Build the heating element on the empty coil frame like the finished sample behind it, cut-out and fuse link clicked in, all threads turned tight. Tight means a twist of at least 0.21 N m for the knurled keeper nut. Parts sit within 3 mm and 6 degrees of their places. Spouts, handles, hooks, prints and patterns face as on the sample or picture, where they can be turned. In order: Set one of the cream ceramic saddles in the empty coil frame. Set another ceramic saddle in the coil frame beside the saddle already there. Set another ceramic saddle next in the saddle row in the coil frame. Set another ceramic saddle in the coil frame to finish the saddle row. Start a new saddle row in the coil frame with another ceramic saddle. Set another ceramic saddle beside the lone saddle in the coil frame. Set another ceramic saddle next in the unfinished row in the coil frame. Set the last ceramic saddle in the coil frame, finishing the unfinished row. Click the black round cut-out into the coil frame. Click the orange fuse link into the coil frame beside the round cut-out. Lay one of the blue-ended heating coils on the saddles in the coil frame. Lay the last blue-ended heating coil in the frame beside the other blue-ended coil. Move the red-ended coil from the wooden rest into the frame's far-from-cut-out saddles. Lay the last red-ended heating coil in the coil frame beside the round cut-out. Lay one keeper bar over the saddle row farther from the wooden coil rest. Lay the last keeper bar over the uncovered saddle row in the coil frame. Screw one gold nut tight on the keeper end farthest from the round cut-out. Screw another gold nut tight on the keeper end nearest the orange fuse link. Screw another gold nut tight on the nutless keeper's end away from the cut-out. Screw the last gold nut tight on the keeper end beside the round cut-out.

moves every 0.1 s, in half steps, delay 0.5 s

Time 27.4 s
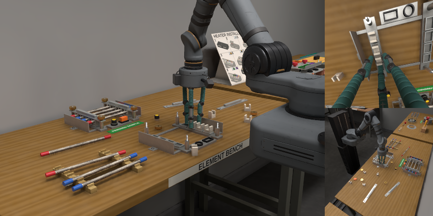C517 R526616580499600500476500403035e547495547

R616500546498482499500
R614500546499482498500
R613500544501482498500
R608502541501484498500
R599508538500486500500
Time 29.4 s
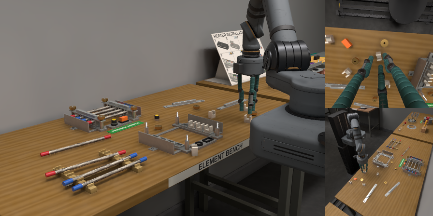C517 R581613601500600500504500400036e584496562

R500500500
hold
R500500500500500500478
hold
hold
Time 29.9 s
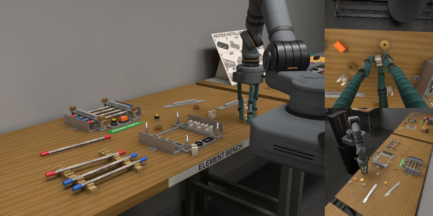C517 R581621600500600500501500400035e583499566

hold
hold
hold
hold
hold
R500476500
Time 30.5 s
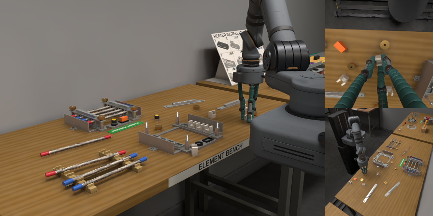C517 R582621600500600500501500400023e583499566

R498448501
R491424496
R478414494500502500500
R445434488500506500500
R414466480498510501500
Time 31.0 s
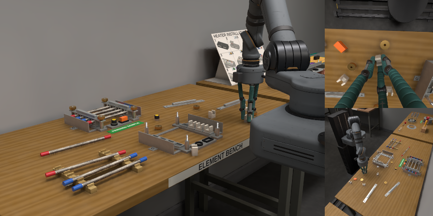C517 R582621600500600500501500400022e583498565

R390490476498512501500
R381498472500514500500
R380500470500514500500
R382500469500514500500
R383500471501514502500
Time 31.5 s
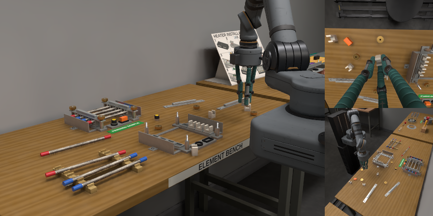C517 R573602598500600501498501400022e578490553

R385502473501514502500
R396512476501512502500
R414526480501510502500
R451546488
R484560496501502502500
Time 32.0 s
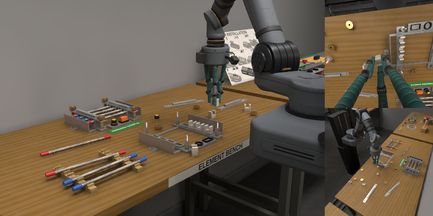C517 R541602591501600500485500401022e558492548

R500552500
R502532501
R502514499
hold
hold
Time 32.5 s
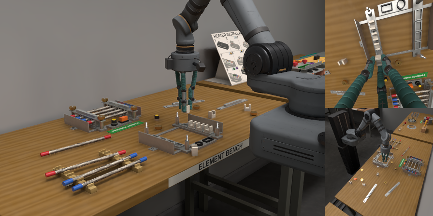C517 R519609585500600500476500403022e544498549

hold
hold
R500502500
R501506502500498500500
R501510502
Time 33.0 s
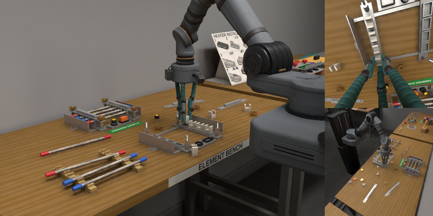C517 R520616586500600500476500403022e543500551

R500508500
R500506500
R500506500
R500508500
R500508500
R500506500
R500502500
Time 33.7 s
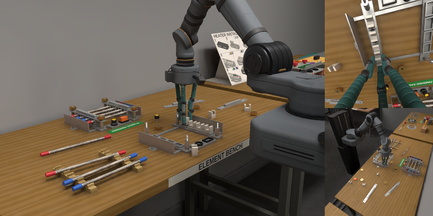C517 R520617586500600500477500403022e543501552

hold
hold
R500500500500500500510
R500500500500500500504
hold
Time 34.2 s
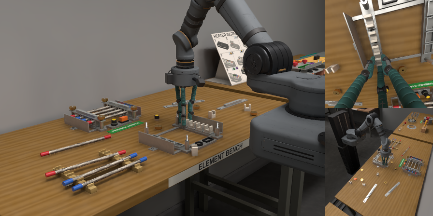C517 R520619586500600500477500403022e542502552

hold
hold
hold
R500478500
R502454501500496500500
R509438510500486500500
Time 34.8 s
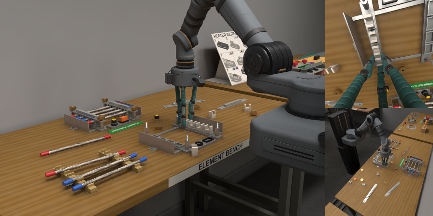C517 R520619586499600500477500403026e542502552

R520434520498470501500
R537456538498446501500
R552482554500424500500
R559496565499412498500
R561500566499408498500
R561502564500406500500
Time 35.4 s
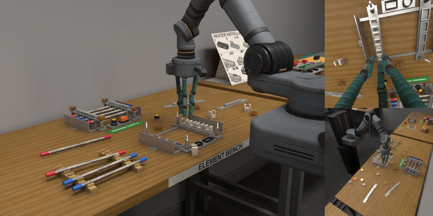C517 R522607588499600501488500401026e548496549

R560502563501406502500
R558502561501412502500
R550508555500422500500
R533524537500446500500
R515538519502472499500
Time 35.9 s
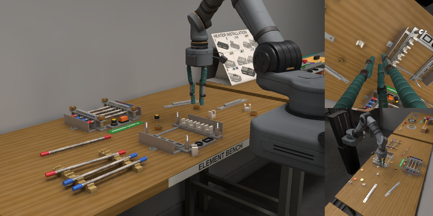C517 R537604604500600500563500423026e559499559

R506536507502490499500
R500526500
R499514498
hold
R500500500
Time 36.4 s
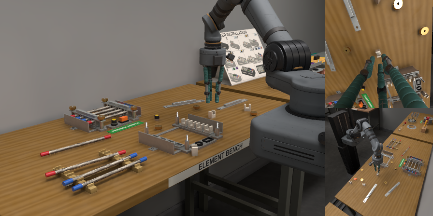C517 R549609616500600500596500471026e567506569

hold
hold
R500520500500498500509
R499538498500496500500
R499540498
R500530500
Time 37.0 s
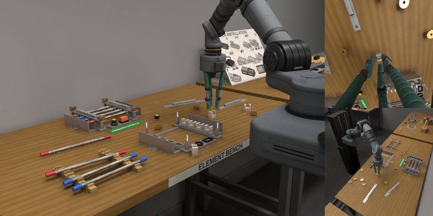C517 R549613616500600500596500472026e566507570

R500516500
hold
hold
R500500500500498500478
hold
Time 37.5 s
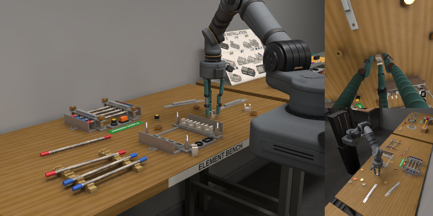C517 R549621616500600500596500474035e565511572

hold
hold
hold
hold
hold
hold
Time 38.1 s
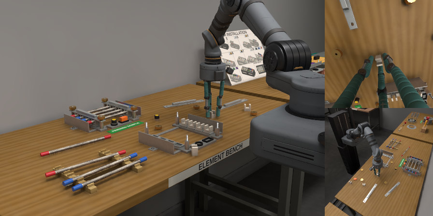C517 R549621616500600500597500474029e565511573

hold
hold
R500476500
R500450500500502500500
R498424492500504500500
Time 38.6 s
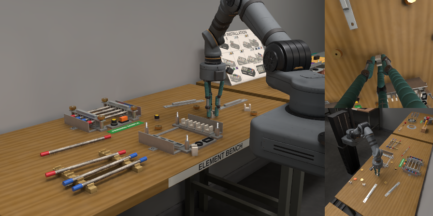C517 R549621616500600500597500474022e565511573

R493412481500510500500
R477430454500526500500
R463462425498542501500
R454486405498552499500
R451496393498558499500e461462432
R450500391498562499500
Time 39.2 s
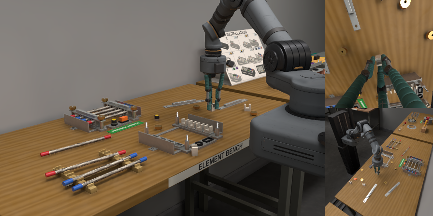C517 R548609615500600501596500472022e567503566

R450500389498564501500
R450500391498562501500
R450500391498562501500
R450500391498562499500
R450500391498562499500
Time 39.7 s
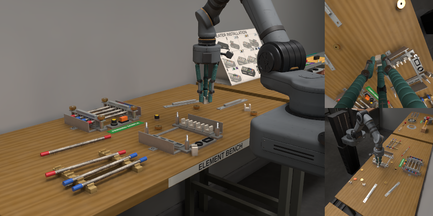C517 R537601592499600501575501433022e559491548

R450500391498562501500
R451502395498562501500
R457516410498554501500
R467532430498540501500
R481550461498522501500
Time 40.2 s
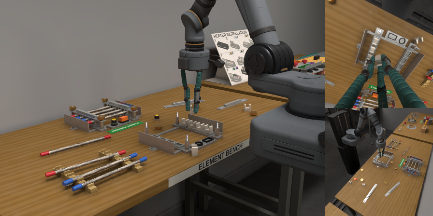C517 R523601562499600501525501403022e551485528

R495560489
R501550502
R502532501
R502514499
hold
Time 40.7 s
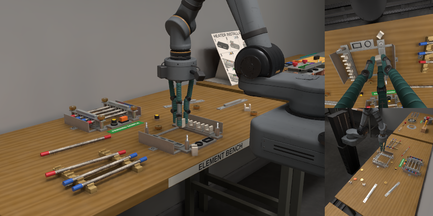C517 R512606538499600500479500402022e540486518

hold
hold
hold
R498502501500502500500
R496506501
